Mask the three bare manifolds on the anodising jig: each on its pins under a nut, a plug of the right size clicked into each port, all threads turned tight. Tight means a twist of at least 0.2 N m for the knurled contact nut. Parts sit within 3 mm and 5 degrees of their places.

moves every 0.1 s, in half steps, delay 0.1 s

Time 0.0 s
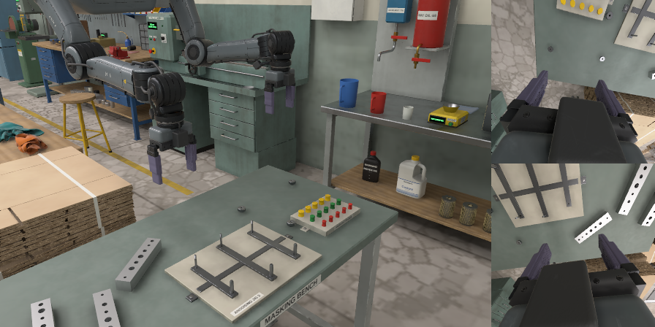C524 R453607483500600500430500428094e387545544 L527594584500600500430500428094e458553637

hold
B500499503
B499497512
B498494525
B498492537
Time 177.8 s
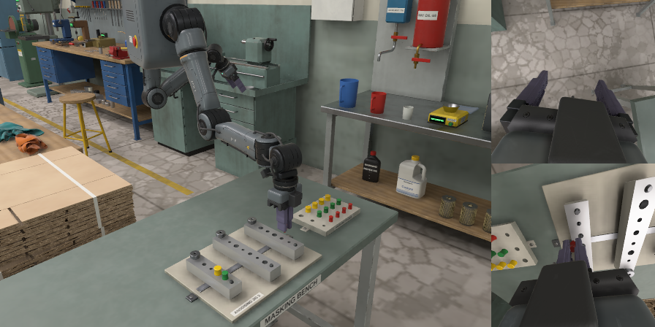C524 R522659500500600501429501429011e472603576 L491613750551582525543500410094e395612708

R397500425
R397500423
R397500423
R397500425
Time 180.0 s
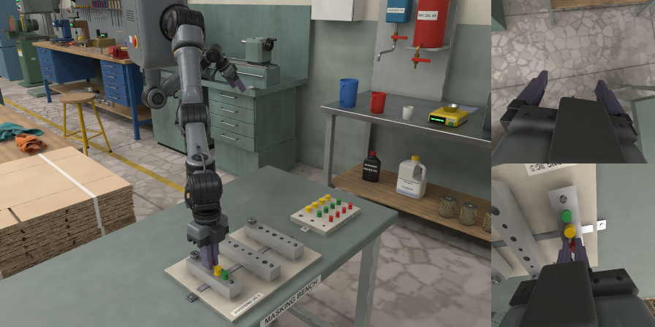C524 R474662465500600500429500429011e458593554 L491613750551582525543500410094e395612708

hold
hold
R500514504
R498526508
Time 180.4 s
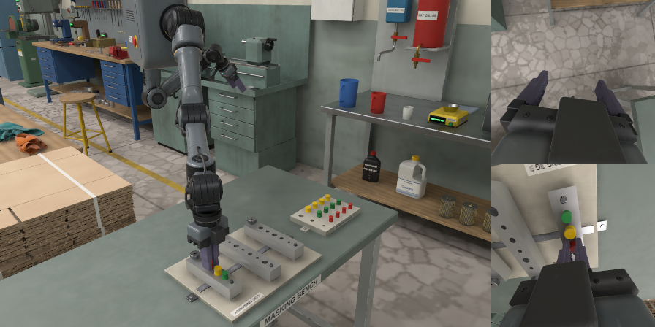C524 R474663465500600499429500429011e459593553 L491613750551582525543500410094e395612708

R496532512
R496542520
R496544522
R496540520
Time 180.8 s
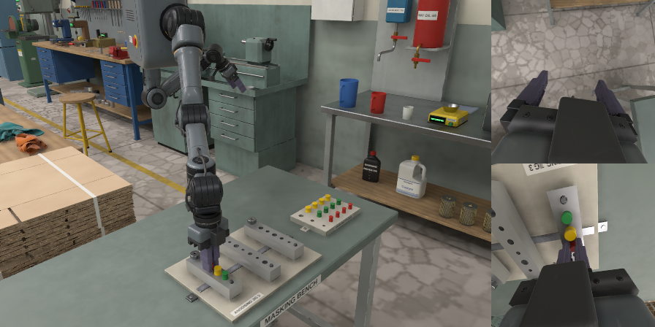C524 R474664465500600498429499429011e458594555 L491613750551582525543500410094e395611709

R498520510
R498500498
R500496496
R500494496
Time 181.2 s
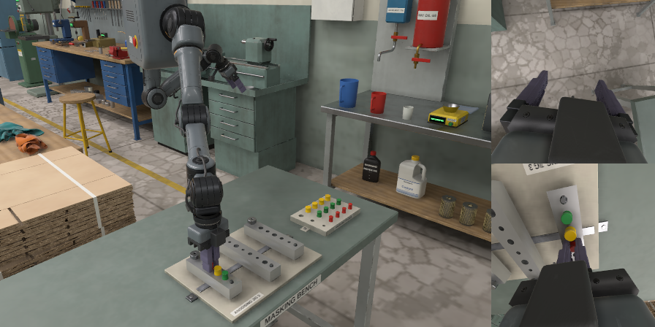C524 R474664465500600500429500429011e459593553 L491613751551582525543500410094e395612709

hold
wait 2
R500498498500500500511
R500500500
hold
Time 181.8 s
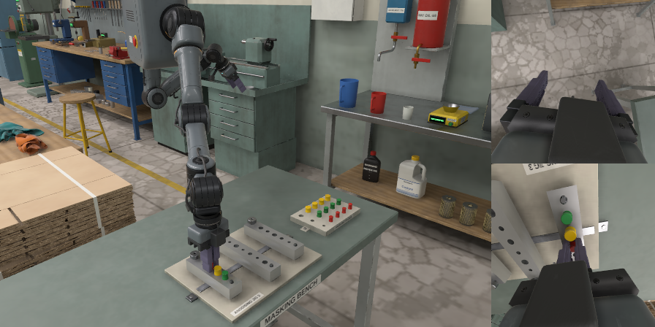C524 R474664465500600500429500429011e459592553 L491613751551582525543500410094e395612708

hold
R500502502
hold
hold
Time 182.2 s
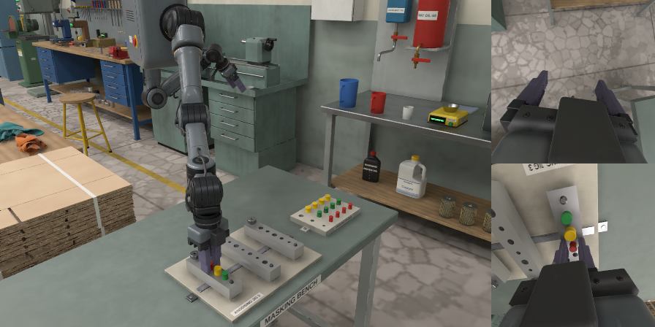C524 R474664465500600500429500429022e459593553 L491613750551582525543500410094e395612708

hold
R500488500
R500476500
R502474500
R504480504
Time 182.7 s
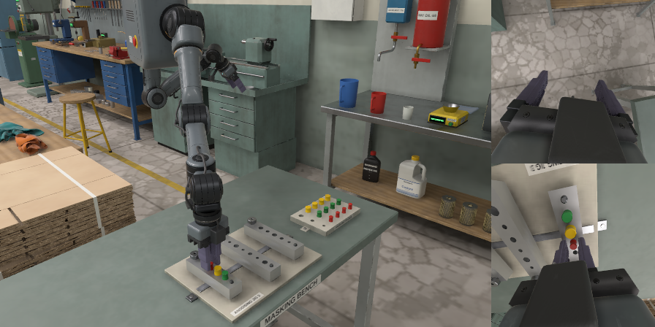C524 R474662465500600500429500429022e459593554 L491613750551582525543500410094e395612708

R518490516
R536498532500500500503
R559500555
R577500575
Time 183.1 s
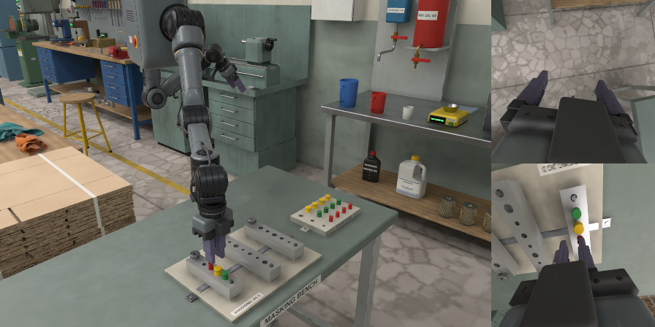C524 R478659469500600499429500429022e460596558 L491613750551582525543500410094e395612709

R589502583
R591502583
R591500583
R591500583
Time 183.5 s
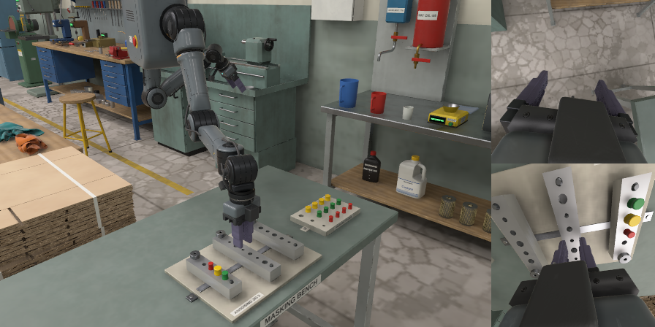C524 R497659487500600499429499429025e464603571 L491613750551582525543500410094e395612709

R591502583
R589500583
R589500583
R591500583
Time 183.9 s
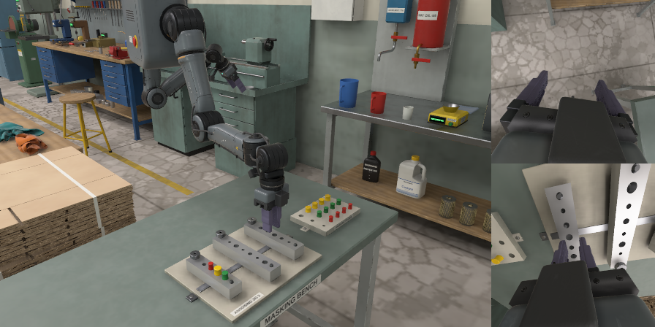C524 R518659505500600499429499429025e467606581 L491613750551582525543500410094e395612709

R591500583
R591500583
R587502583
R585502579
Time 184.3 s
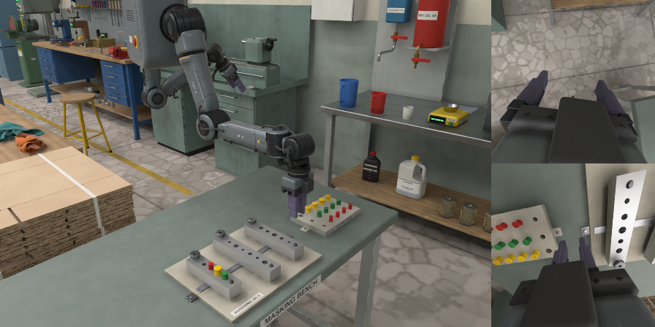C524 R538659524500600499429499429025e472607586 L491613750551582525543500410094e395612709

R573508567
R557516551
R534526530
R514532514
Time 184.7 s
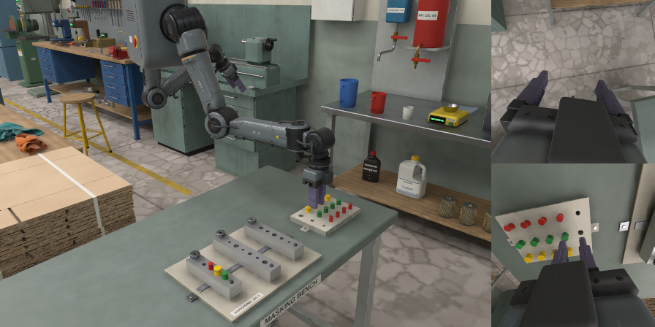C524 R555661539500600499429499429025e479605588 L491613750551582525543500410094e395612709

R504526506
R500514502
hold
R500502498
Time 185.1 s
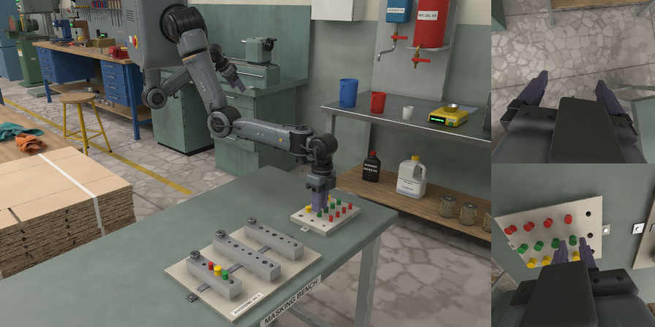C524 R556666541500600500429500429025e480605589 L491613750551582525543500410094e395612708

hold
hold
R500514500500502500500
R502528500
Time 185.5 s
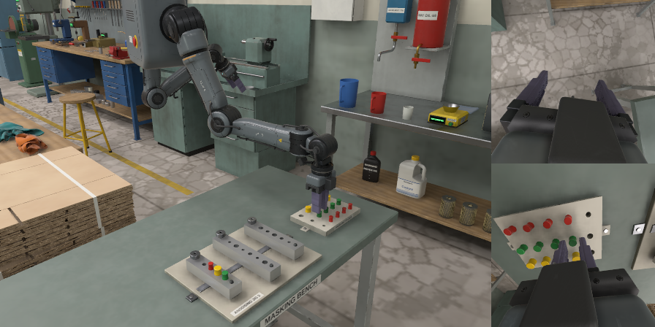C524 R556667541500600500429500429025e480605589 L491613750551582525543500410094e395612708

R502526500
R500516500
hold
hold
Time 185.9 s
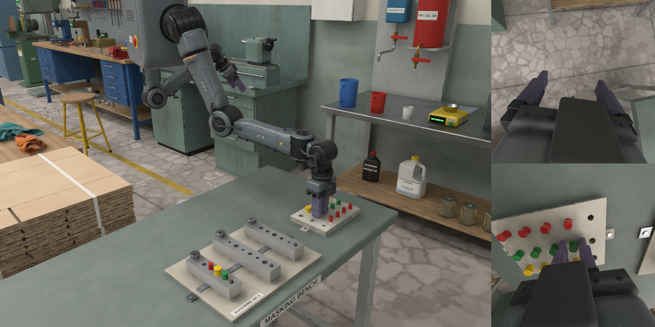C524 R557671541500600500429500430025e481604589 L491613750551582525543500410094e395612708

R500500500500500500475
hold
hold
hold
hold
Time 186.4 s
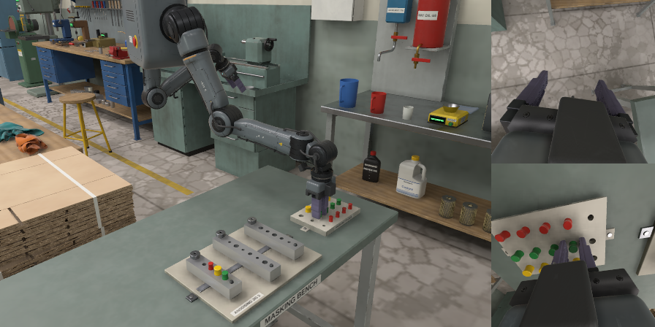C524 R557672541500600500429500430018e481604589 L491613750551582525543500410094e395612708

hold
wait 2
R500484500
R496464496
R480450482
